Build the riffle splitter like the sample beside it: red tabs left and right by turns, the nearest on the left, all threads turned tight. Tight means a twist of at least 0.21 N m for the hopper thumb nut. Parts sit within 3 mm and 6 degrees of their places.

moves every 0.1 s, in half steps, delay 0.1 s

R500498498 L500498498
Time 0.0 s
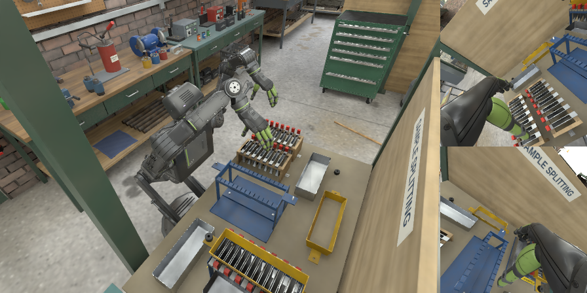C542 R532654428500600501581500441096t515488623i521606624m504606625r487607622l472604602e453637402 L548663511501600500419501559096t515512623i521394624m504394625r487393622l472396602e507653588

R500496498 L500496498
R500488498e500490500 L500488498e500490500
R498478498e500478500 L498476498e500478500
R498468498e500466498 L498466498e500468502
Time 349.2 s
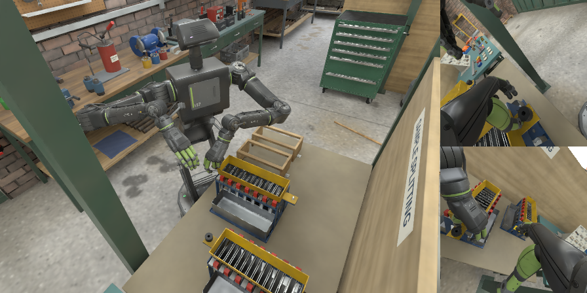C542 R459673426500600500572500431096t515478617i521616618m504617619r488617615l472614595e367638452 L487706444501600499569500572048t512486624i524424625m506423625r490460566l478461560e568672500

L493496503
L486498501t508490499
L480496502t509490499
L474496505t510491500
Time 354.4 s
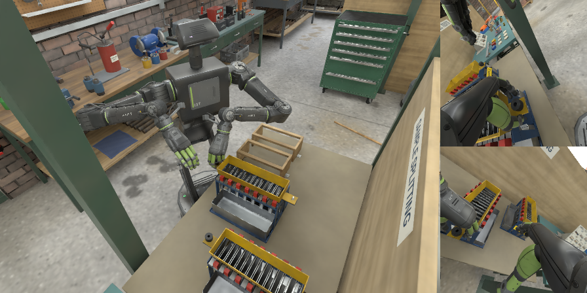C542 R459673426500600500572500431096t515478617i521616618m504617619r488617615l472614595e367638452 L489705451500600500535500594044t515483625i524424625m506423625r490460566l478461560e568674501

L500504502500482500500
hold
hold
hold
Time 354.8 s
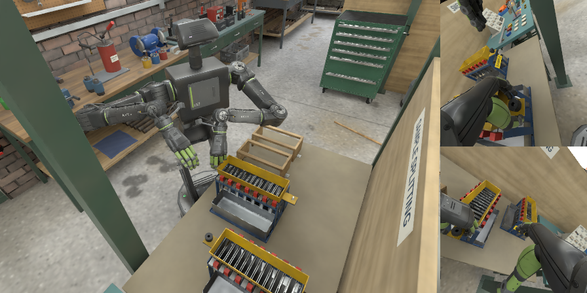C542 R459673426500600500572500431096t515478617i521616618m504617619r488617615l472614595e367638452 L489707451500600499515501599044t515483625i524424625m506423625r490460566l478461560e564677499

Lt500494500i500504501m500504501
hold
Li500505500m500505500
Lt500495500i500506500m500506500
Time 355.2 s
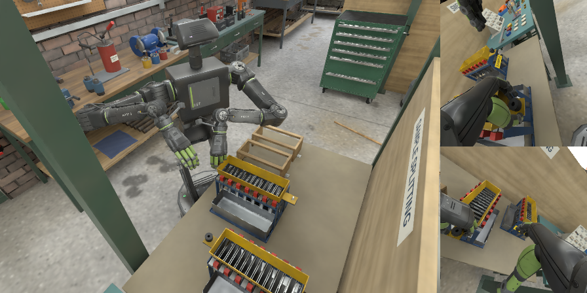C542 R459673426500600500572500431096t515478617i521616618m504617619r488617615l472614595e367638452 L489707451500600499515501599036t515478625i524427626m506427626r490460566l478461560e564676499

Lt500495500i500507500m500506500
Lm500505500
Lt500495500i500506500m500506500
Lt500495500i500507500m500506500
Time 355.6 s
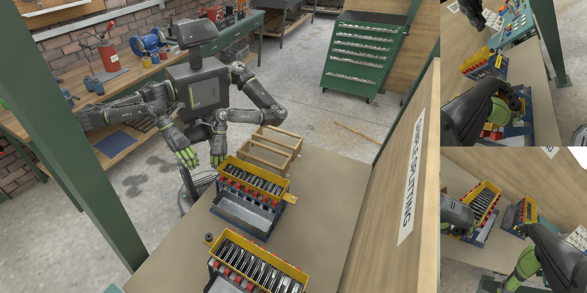C542 R459673426500600500572500431096t515478617i521616618m504617619r488617615l472614595e367638452 L489707451500600499515501599025t515474625i524434626m506433626r490460566l478461560e564676499

Lt500500499i500502500m500506500
Lt500493498i499505498m500503498
Lt502475491i498513495m500510494r500500498l501499498
Lt505460483i497521492m499517491r500500497
Lt506455477i496523490m499520489l501500497
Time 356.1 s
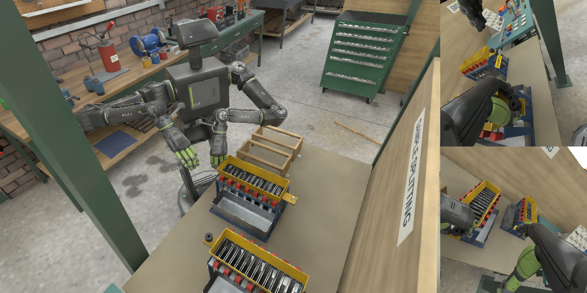C542 R459673426500600500572500431096t515478617i521616618m504617619r488617615l472614595e367638452 L489707451500600499515501599020t515472624i524437625m506437625r490460565l479461559e564676499

Li496523490m499520490r500500497l501500497
Li496524490r500500497
Lr500500497l500500498
L500498502t505462482i498521492m498518492r500500497l500500498
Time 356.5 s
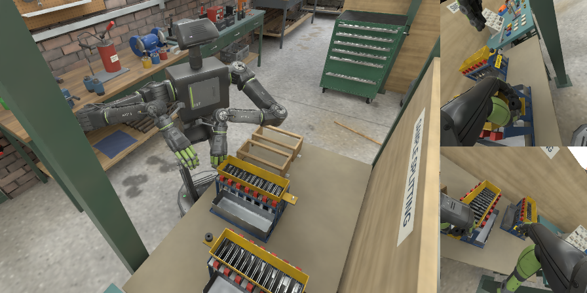C542 R459673426500600500572500431096t515478617i521616618m504617619r488617615l472614595e367638452 L489707451500600499515501599018t515470624i522436625m507437625r490460562l479460555e564677499

Lt505468487i499518494m498515494l500500498
Lr500499497l500499498
L500498502500510500500t505466485i497519493m499516493l500499498
L501500504500532500500r500499498
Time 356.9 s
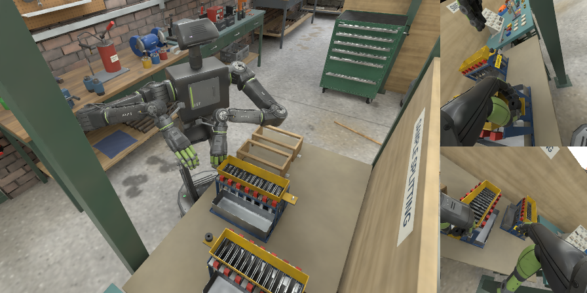C542 R459673426500600500572500431096t515478617i521616618m504617619r488617615l472614595e367638452 L489707451500600499516501599019t515470624i523436626m506437625r490460559l479460553e564677499

L501500504498550500500r500499498l500499499
L499500504498562500500t503465484i497521492m499516492l500499499
L497500507500564500500t502461481i497523491m499517491r499499499
L498500509500562500500t500458478i496525490m500518491r499499499
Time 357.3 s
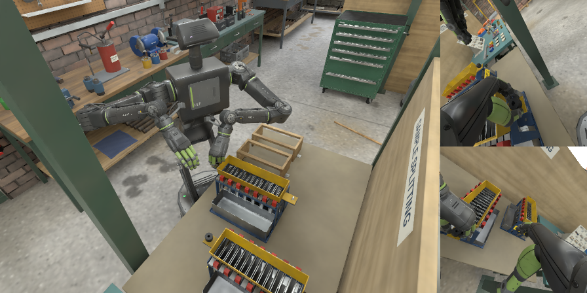C542 R460673426500600500572500431096t515478617i521616618m504617619r488617615l472614595e367638452 L490707451501600499552501585017t521470624i524436626m505440624r490459556l478459551e570674503

L498498509500558500500t498459478i496525489r499498499
L496498509502552502500t495460479i496527489m501516492
L494500513502548502500t491461479i497528488
L493498516500542500500t489460478i493526489m499514492
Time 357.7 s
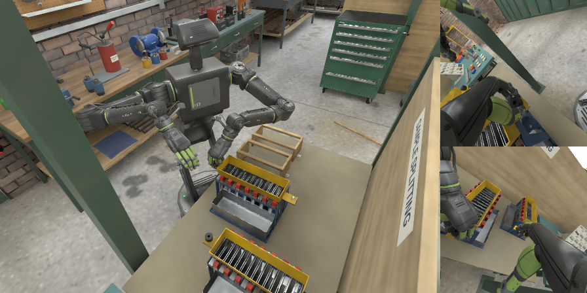C542 R459674425500600500572500431096t515478617i521616618m504617619r488617615l472614595e366638452 L490707450500600499581501559014t528468623i526436626m506442624r490457556l478458551e573671504

L495498515500530500500
L495498515502518500500t487461479i496528488m500513493
Lt486461479i490523490
hold
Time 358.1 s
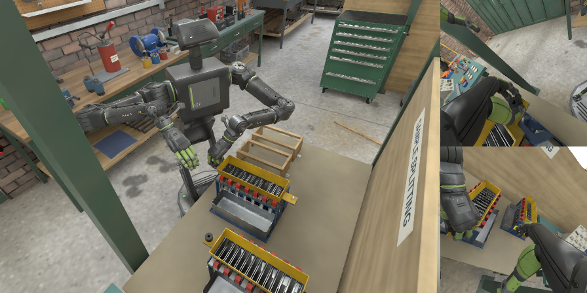C542 R459673425500600500572500431096t515478617i521616618m504617619r488617615l472614595e366638452 L490707450500600498590501544013t527466623i526436626m504442624r489457556l478458551e573670504

Lt486462480i496529488m502515492
Lt495477491i500518494m501509495
Lt499498500i500502500m500501500
Lt499501500i497498500m499498500
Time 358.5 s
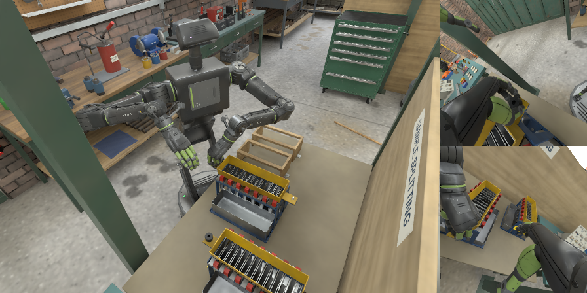C542 R459673425500600500572500431096t515478617i521616618m504617619r488617615l472614595e366638452 L490707450500600498590501544014t527467623i526435626m504442624r489457556l478458551e573670504

Lt499504500i497496500m500496500
Lt496510500i499492499m500489500r500501502l500501502
Lt491514501i499489499m500484501r500502504l500501504
Lt491510501i500492499m503483501r501503505l500501503
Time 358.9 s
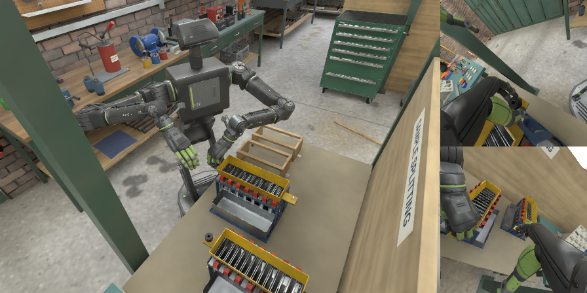C542 R459673426500600500572500431096t515478617i521616618m504617619r488617615l472614595e366638452 L490707451500600498590501543027t525473624i523428626m503435624r490458557l478459552e573670504

L499500504500500500500t493504500i501499499m503492500r500501506l501501505
L502500502t496500500i501503500m503500500r500500504
Lt497500500i501504500m501503500r500500504l500500503
Ll500500502
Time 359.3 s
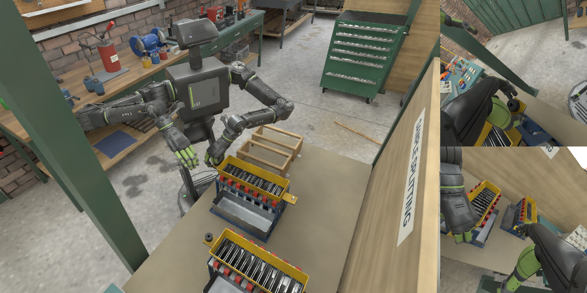C542 R459673426500600500572500431096t515478617i521616618m504617619r488617615l472614595e367638452 L489707452500600499590500543041t517480624i524425625m506424625r490459563l478460557e573670504

Lt499500500r500500502
L501498504500484500500
L500498502500450500500r500500501
L500500502500422500500l501501501
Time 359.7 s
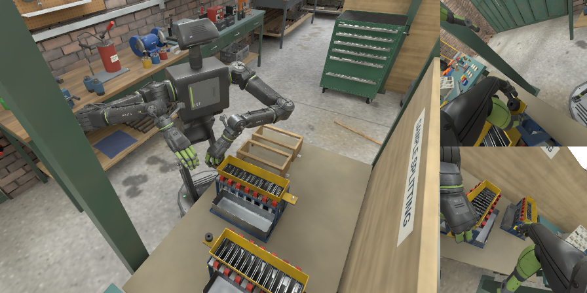C542 R459673426500600500572500431096t515478617i521616618m504617619r488617615l472614595e367638452 L489707452500600499585500552039t515480624i524426625m506426625r490459565l478460559e573670504

L500498500500410500500
L500496500500410500500
L500498500498416500500
L500498500498434500500
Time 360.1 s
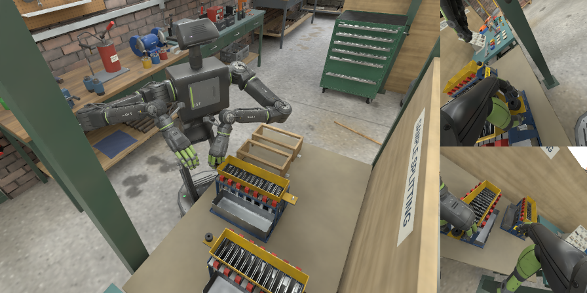C542 R459673426500600500572500431096t515478617i521616618m504617619r488617615l472614595e367638452 L489707451500600499536501593039t515480624i524426625m506426625r490460566l479461560e570674503

L502498500500466500500
hold
L503500504
hold
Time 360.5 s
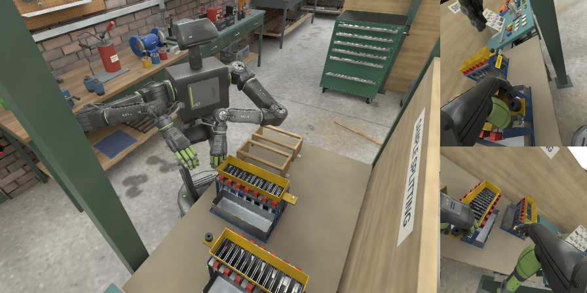C542 R459673426500600500572500431096t515478617i521616618m504617619r488617615l472614595e367638452 L489707451500600499514501599039t515480624i524426625m506426625r490460566l479461560e565676499

Lt500496500i500505500m500505500
hold
Lt500496500
Lt500496500i500505500m500505500
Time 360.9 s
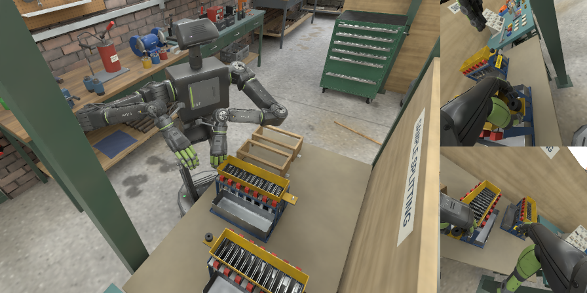C542 R459673426500600500572500431096t515478617i521616618m504617619r488617615l472614595e367638452 L489707451500600499515501599032t516477624i524430625m506430625r490460566l479461560e565676499

hold
Lt499496500i500505500m500505500
Lt499496500i500505500m500505500
Li500505500m500505500
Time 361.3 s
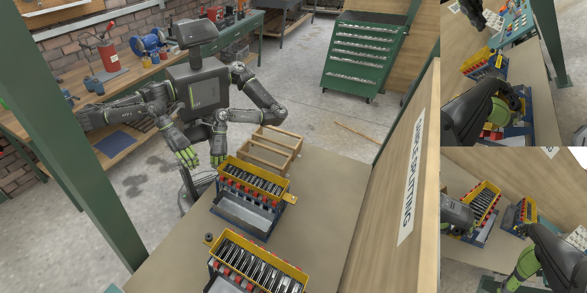C542 R459673426500600500572500431096t515478617i521616618m504617619r488617615l472614595e367638452 L489707451500600499514501599023t515474624i524435626m506435625r490460566l479461560e565676499

Lt500494499i499503499m500503499
Lt502477492i498511496m500510495r500500498l500499498
Lt505462483i497518493m499517491r500500497l501500497
Lt506457478i497521491m499520489
Lt505457478i496523490m499521489r500500497l501500497
Lr500500497
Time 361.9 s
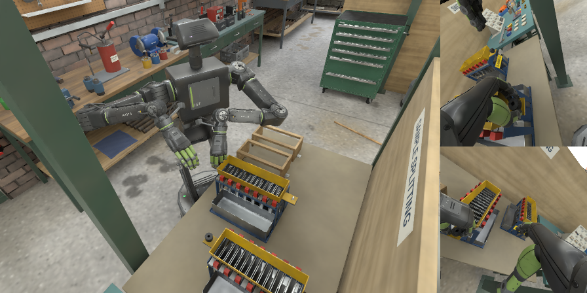C542 R459673426500600500572500431096t515478617i521616618m504617619r488617615l472614595e367638452 L489707451500600499515501599018t516470624i524437625m506437625r490460563l479461557e565676499

Ll500500498
Li498523491r500500497l500500498
hold
L501500504500510500500r500499497l500499498
L501500506500532500500e525488512
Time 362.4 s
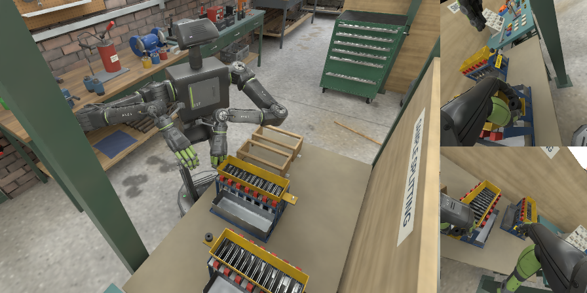C542 R459673426500600500572500431096t515478617i521616618m504617619r488617615l472614595e367638452 L489707451500600499515501599019t516471624i522437625m510437624r490460560l479461554e565676499

L501500506500552500500
L500500508500564500500t502458478r500499498l500499498
L498500509500566500500
L496500511500564502500
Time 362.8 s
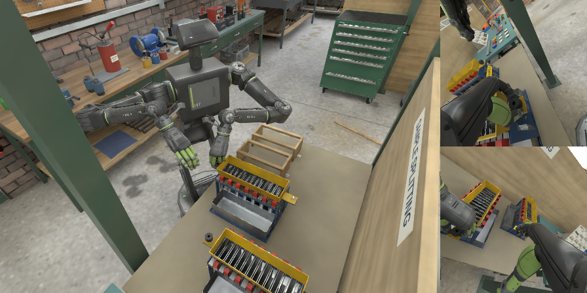C542 R459673426500600500572500431096t515478617i521616618m504617619r488617615l472614595e367638452 L490707451501600499546501589018t521470624i522436626m509438624r490459558l479460552e571673503

L494500513500560502500t495459479i499526489m496518491r499499499l500499499
L493500516500554500500
L493500518502548500500t489460479m498514493r499499499
L498498511500542500500t490463480i492520492
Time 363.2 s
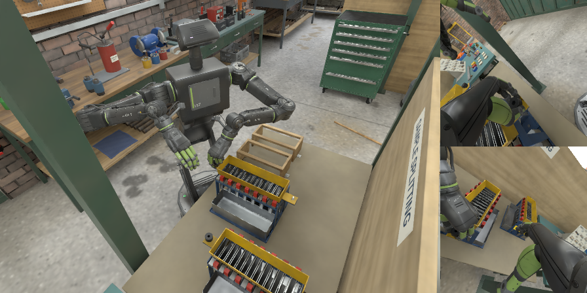C542 R459673425500600500572500431096t515478617i521616618m504617619r488617615l472614595e366638452 L490707451500600499579501562012t525467623i529438625m502442623r490458556l478458551e574670504

L495498507500530502500t490466481i490516493m505517491
L495498507500516502500t489467482i490518492
Lt488468482i492523490
hold
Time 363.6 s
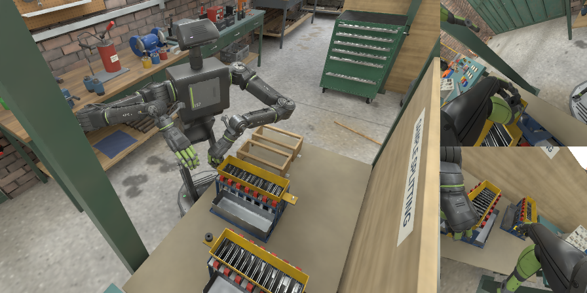C542 R460673426500600500572500431096t515478617i521616618m504617619r488617615l472614595e366638452 L490707451500600498589501545010t526463622i528436626m503440624r490457556l478458550e574669504

Lt485468482i491525490
Lt491480491i493514495m501510495
Lt498498500i499501500m499501500
Lt499501500i502499500m499498500
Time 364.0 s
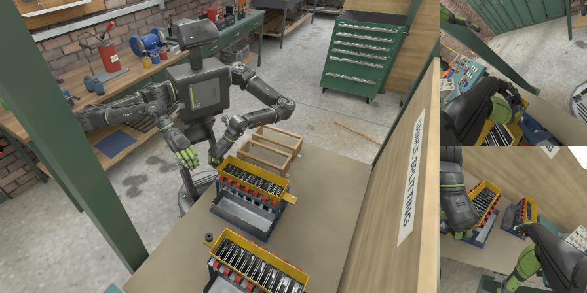C542 R459673425500600500572500431096t515478617i521616618m504617619r488617615l472614595e366638452 L490707451500600498589501545011t528464622i528435626m504440624r490457556l478458550e574669504

Lt499503500i501497500m500495500
Lt496510500i500492499m500489500r500501502l500501501
L492500512502504500500t490518501i497487499m501482501r500501504l500501503
Lt489515502i497490500m502482501r500502507l501502506
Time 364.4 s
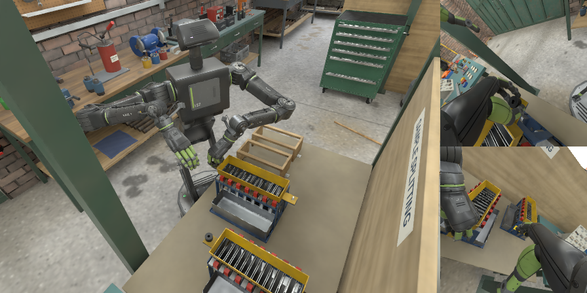C542 R459673426500600500572500431096t515478617i521616618m504617619r488617615l472614595e366638452 L490707451500600498590501545019t527468622i530432625m502436624r490458556l478458551e574669504

Lt492509501i496496500m504492500l500501504
Lt495502501i497501500m503500500
Lm502504500r500500502l500500502
Li498502500r500500502
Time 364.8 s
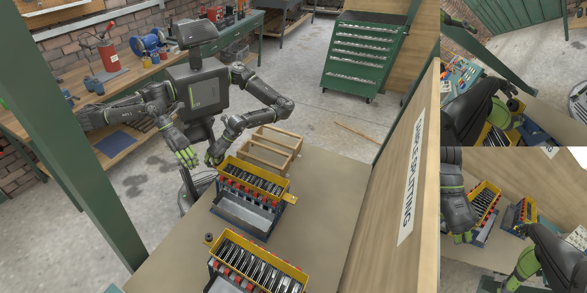C542 R459673426500600500572500431096t515478617i521616618m504617619r488617615l472614595e367638452 L489707452500600499590500543045t517482624i525423625m506421625r490460563l478460556e573669504

hold
Lr500500502l501500502
hold
hold
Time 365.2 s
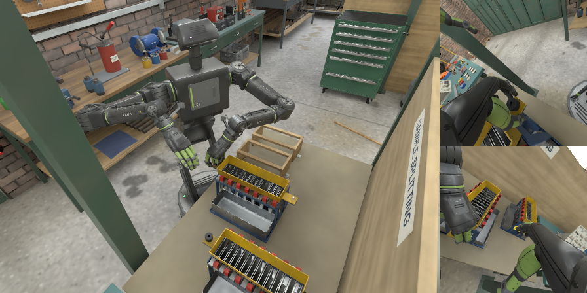C542 R459673426500600500572500431096t515478617i521616618m504617619r488617615l472614595e367638452 L489707452500600499590500543042t515482625i523425625m506424625r490460565l478460558e573669504

L500472502r500500501l500501501e501480494
L501444504e502464489
L505418505500498500500
L514404508500494500500
